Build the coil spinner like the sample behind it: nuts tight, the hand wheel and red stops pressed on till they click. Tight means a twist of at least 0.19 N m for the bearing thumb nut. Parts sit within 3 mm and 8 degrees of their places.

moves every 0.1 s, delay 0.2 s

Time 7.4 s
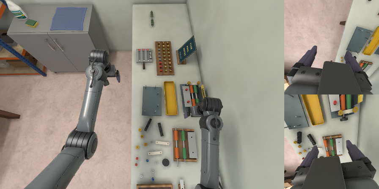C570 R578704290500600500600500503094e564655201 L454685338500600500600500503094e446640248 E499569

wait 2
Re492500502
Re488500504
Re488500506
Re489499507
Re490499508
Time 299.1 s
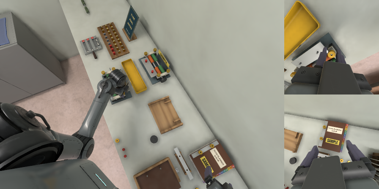C568 R587678220538582543575500434094e495641147 L470709333500600500470500405032e436652250 E542569

L500500500500446500500
L500500500500447500500
L500500500500447500500
L500500500500446500500
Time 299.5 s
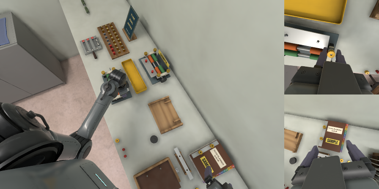C568 R587678220538582543575500434094e495641147 L470709333500600499550499414032e434652250 E542569

L500500500500446501500
L500500500500447501500
L500500501500447500500
L500500500500446500500
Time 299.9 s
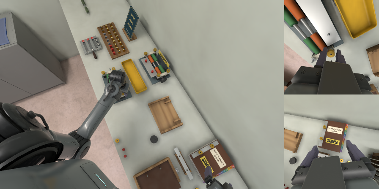C568 R587678220538582543575500434094e495641147 L470709333500600499598500478032e432652252 E542569

L501500500500446500500
L500500500500446500500
L500500500500446500500
L500500500500446500500
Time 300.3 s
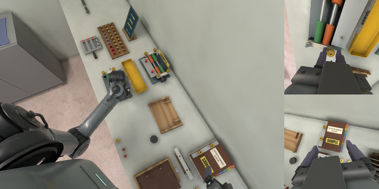C568 R587678220538582543575500434094e495641147 L470709333500600500582500557032e431652255 E542569

L500500500500447500500
L500500500500447500500
L500500500499450500500
L500500500499469500500
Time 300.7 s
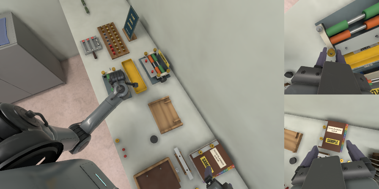C568 R587678220538582543575500434094e495641147 L470709333501600500514499599032e431652259 E542569

hold
L500501499500499501500
L500500500
hold
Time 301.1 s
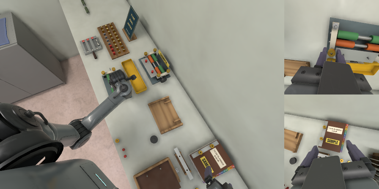C568 R587678220538582543575500434094e495641147 L470709333501600500466500594032e432651263 E542569

L500500500500501499468
hold
L500500500500502500500
L500500501500507501500
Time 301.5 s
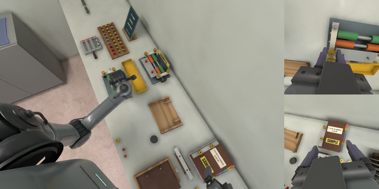C568 R587678220538582543575500434094e495641147 L470709333500600500466500594032e432651263 E542569

L500500500500515500500
L500500500500531500500
L500500500500546500500
L500500500500553500500
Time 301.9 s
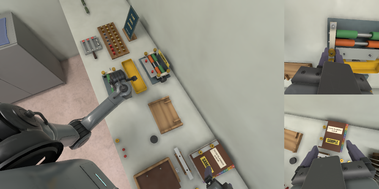C568 R587678220538582543575500434094e495641147 L470709333500600500478500598022e431651262 E542569

L500500501500554500500
L500500501500553499500
L500500502500554500500
L500500502500554500500
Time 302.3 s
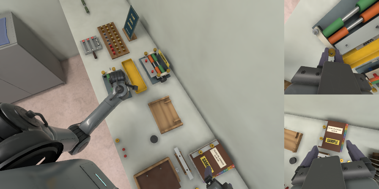C568 R587678220538582543575500434094e495641147 L470709332500600500551500586022e431652257 E542569

L501500502500554499500
L501500503500554500500
L502500503500554500500
L502500503500554499500
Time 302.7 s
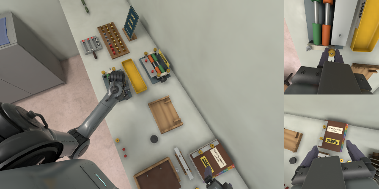C568 R586678220538582543575500434094e495641147 L470709332500600499598500521022e431652253 E542569

L502500503500554499500
L503500503501554499500
L503500503500554499500
L504500502500554499500
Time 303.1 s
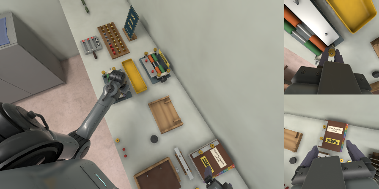C568 R586678220538582543575500434094e495641147 L469709332499600499582500442022e432652251 E542569

L504500502500554499500
L504500502500554499500
L505500501500554499500
L505500501500554499500
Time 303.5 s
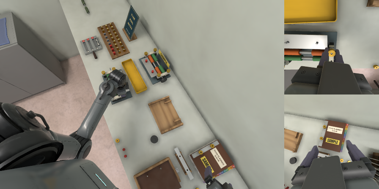C568 R586678220538582543575500434094e495641147 L469709333499600500512500401022e434652250 E542569

L504500500499554499500
L504499500499554499500
L504499499499554499500
L504499499499554500500
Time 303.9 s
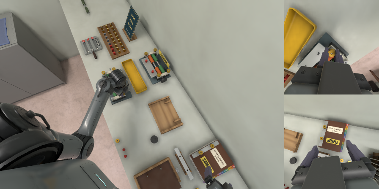C568 R586678220538582543575500434094e495641147 L469709333499600501435500424022e437652252 E542569

L503499499499554500500
L503499498499554500500
L502499498499550500500
L502499498499531500500
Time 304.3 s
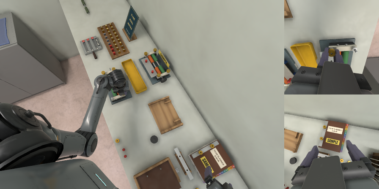C568 R587678220538582543575500434094e495641147 L470709333500600501400500496022e440652255 E542569

hold
hold
hold
L501499498499499500510
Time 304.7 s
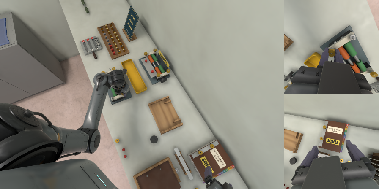C568 R587678220538582543575500434094e495641147 L470709333500600501410500543022e443651257 E542569

L501499498499497500500
L501499498499492500500
L501499498499484500500
L501500500500468500500
L500500501500453500500
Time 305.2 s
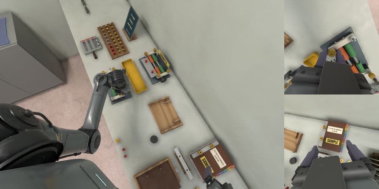C568 R587678220538582543575500434094e495641147 L470709333500600500407500536032e443651257 E542569

L499500501500447500500
L500500500500447500500
L500500500500447500500
L500500500500446500500
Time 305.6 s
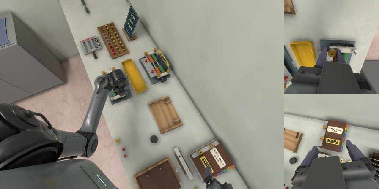C568 R587678220538582543575500434094e495641147 L470709333500600500406500467032e441652254 E542569

L500500500500446500500
L500500500500446500500
L500500499500446500500
L500500500500447500500
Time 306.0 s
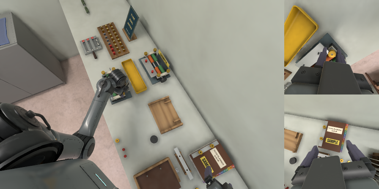C568 R587678220538582543575500434094e495641147 L470709333500600500460500408032e437652251 E542569

L500500500500447500500
L500500500500446500500
L500500500500446500500
L500500500500446500500
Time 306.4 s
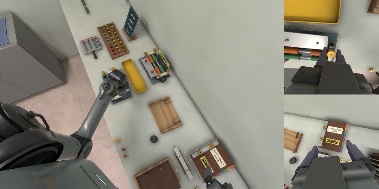C568 R587678220538582543575500434094e495641147 L470709333500600500540500409032e435652250 E542569

L500500500500447500500
L500500500500447500500
L500500500499446500500
L500500500499446500500
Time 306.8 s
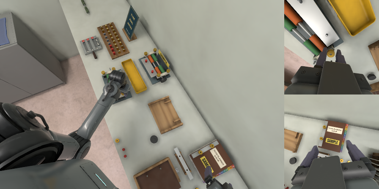C568 R587678220538582543575500434094e495641147 L470709333500600500595500468032e433652250 E542569

L500500501500446501500
L500500501500446501500
L500500500500446500500e499500512
L500500500500447500500
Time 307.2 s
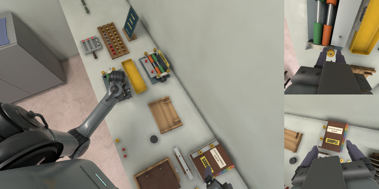C568 R587678220538582543575500434094e495641147 L470709333500600500588500548032e431652253 E542569

L500500500500447500500
L500500500500446500500
L500500500500446500500
L500500500500450500500
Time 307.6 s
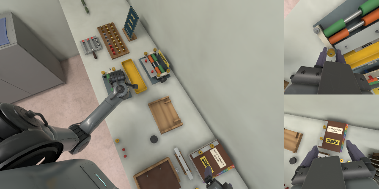C568 R587678220538582543575500434094e495641147 L470709333500600500524500597032e431652258 E542569

L500500500500469500500e499499505
hold
hold
hold
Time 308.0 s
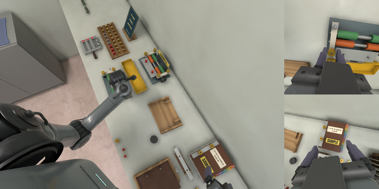C568 R587678220538582543575500434094e495641147 L470709333500600501466500594032e432651262 E542569

L500499500500501500468
L500500500500503500500
L500500500500507500500
L500500500500514500500
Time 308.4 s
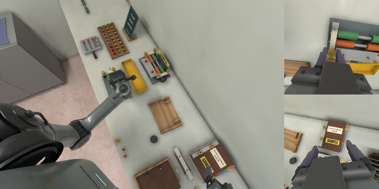C568 R587678220538582543575500434094e495641147 L470709333500600500467500595032e431651262 E542569

L500500500500531500500
L500500500500546500500
L500500500500553500500
L500500501500554500500
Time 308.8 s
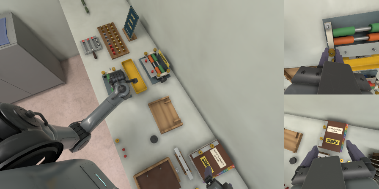C568 R587678220538582543575500434094e495641147 L470709333500600500502500600022e431651260 E542569

L500500501500554500500
L500500501500553500500
L501500502500554500500
L501500502500554500500
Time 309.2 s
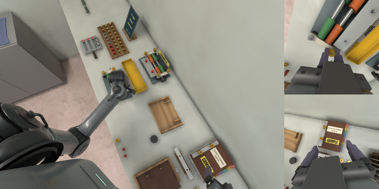C568 R587678220538582543575500434094e495641147 L470709332500600500575500566022e431652255 E542569

L501500502500554500500
L502500502500554500500
L502499502500554500500
L502499502500554500500
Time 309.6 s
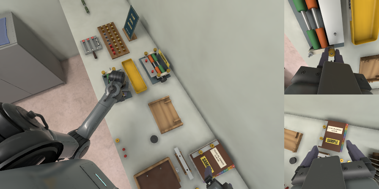C568 R586678220538582543575500434094e495641147 L470709332500600499599500490022e432652252 E542569

L503499502500554499500
L503499502500554499500
L503499502500554499500
L504499502500554499500
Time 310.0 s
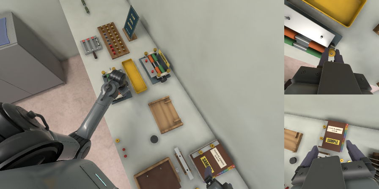C568 R586678220538582543575500434094e495641147 L469709332499600500560500420022e433652250 E542569

L504499501500554499500
L504499501500554499500
L504499501500554499500
L504499500500554500500
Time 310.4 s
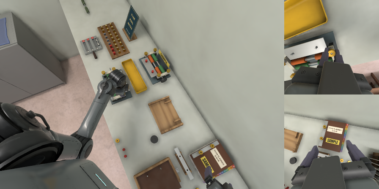C568 R586678220538582543575500434094e495641147 L469709333499600500481500402022e435652250 E542569

L504499500500553500500
L504499500499553500500
L503499499499554500500
L503499499499554500500
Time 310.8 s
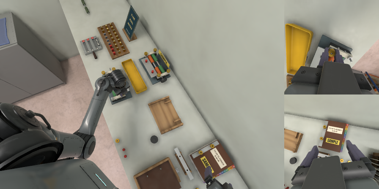C568 R586678220538582543575500434094e495641147 L469709333499600501415500447022e438652252 E542569

L503499499499554500500
L502499499500550500500e509499506
L502499499500531500500
L502499499499511500500
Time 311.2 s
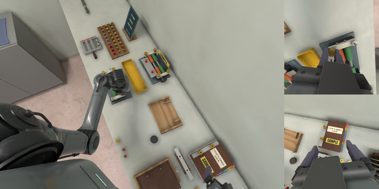C568 R587678220538582543575500434094e495641147 L470709333500600501403500526022e442651256 E542569

hold
hold
L501499499500498500510
L501499499500496500500
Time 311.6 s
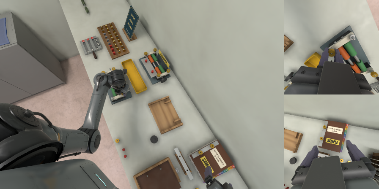C568 R587678220538582543575500434094e495641147 L470709333500600501410500544022e443651257 E542569

L501499499499492500500
L501499499499485500500
L501499500500468500500
L500500500500453500500
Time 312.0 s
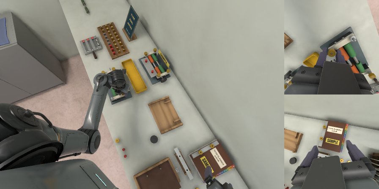C568 R587678220538582543575500434094e495641147 L470709333500600500407500536032e443651257 E542569

L500500500500447500500
L500500500500446500500
L500500501500446500500
L500500500500446500500
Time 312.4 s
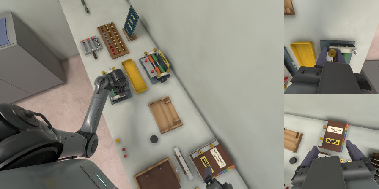C568 R587678220538582543575500434094e495641147 L470709333500600500405500467032e441652254 E542569

L500500500500446500500
L500500500500446500500
L500500500500446500500
L500500500500447500500
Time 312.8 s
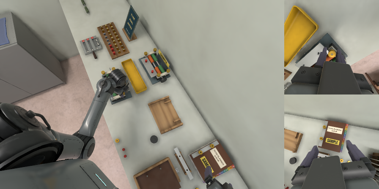C568 R587678220538582543575500434094e495641147 L470709333500600500460500408032e438652251 E542569

L500500500500447501500
L500500500500446501500
L500500500500446500500
L500500500500446500500
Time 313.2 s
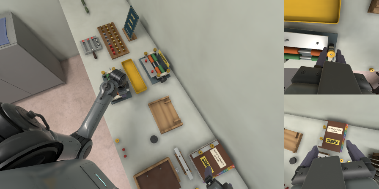C568 R587678220538582543575500434094e495641147 L470709333499600500540500409032e434652250 E542569

L500500500500447500500
L500500500500447500500
L500500500500446500500
L500500500500446500500
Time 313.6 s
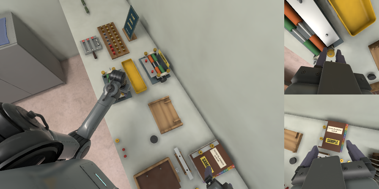C568 R587678220538582543575500434094e495641147 L470709333500600500595500468032e432652251 E542569

L500500500500446500500
L500500500500446500500
L500500500500446500500
L500500500500447500500
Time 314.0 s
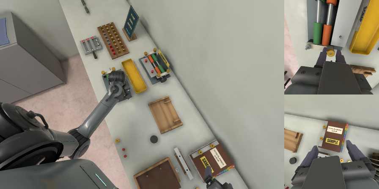C568 R587678220538582543575500434094e495641147 L470709333501600500588500548032e431652253 E542569

L500500500500447500500e500499516
L500500500499446500500
L500499501499446500500
L500500500500450501500e499499509
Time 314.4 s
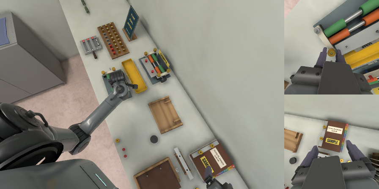C568 R587678220538582543575500434094e495641147 L470709333501600500524499597032e431652258 E542569

L500500500500469501500
hold
hold
hold
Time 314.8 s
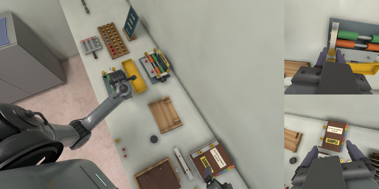C568 R587678220538582543575500434094e495641147 L470709333500600500466500594032e431651262 E542569

L500500500500501500468
L500500500500503500500
L500500500500507500500
L500500500500514500500
L500500500500531500500
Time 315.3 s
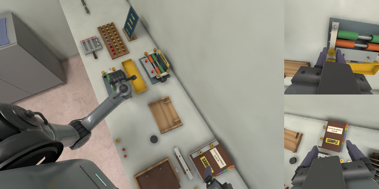C568 R587678220538582543575500434094e495641147 L470709333500600500468500595032e431651263 E542569

L500500500500546500500
L499500500500552500500
L499500501500554500500
L500500501500554500500
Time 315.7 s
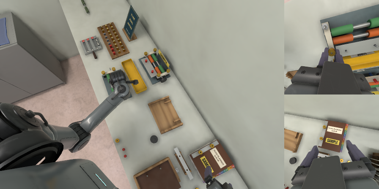C568 R587678220538582543575500434094e495641147 L470709333500600500512500599023e431651259 E542569

L500500502500554500500
L500500502500554500500
L500500503500554500500
L501500503501554499500
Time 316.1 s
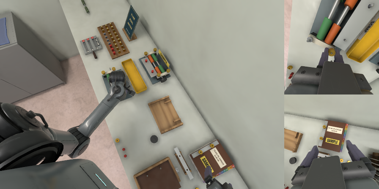C568 R586678220538582543575500434094e495641147 L470709332500600499581500558023e431652254 E542569

L501500503501554499500
L502500502501554500500
L502500502501554500500
L503500502500555499500
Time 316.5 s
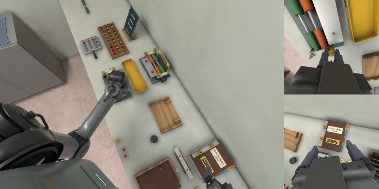C568 R586678220538582543575500434094e495641147 L470709332500600499598500480022e432652251 E542569

L503500502500554499500
L503500502500554499500
L503500502500554499500
L504500501500554499500
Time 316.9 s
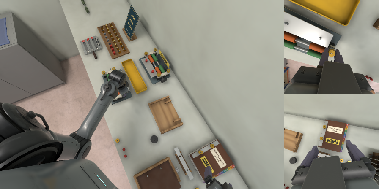C568 R586678220538582543575500434094e495641147 L469709332499600499552500414022e434652250 E542569

L504500501500554499500
L504500501500554499500
L504500500500555499500
L504500500500555499500
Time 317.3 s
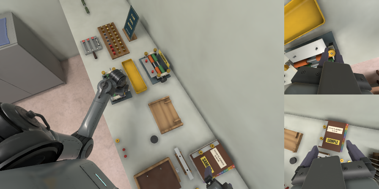C568 R586678220538582543575500434094e495641147 L469709333499600500472500404022e436652251 E542569

L503500500500554499500
L503499499500554499500
L503499499500554500500
L503499499500554500500
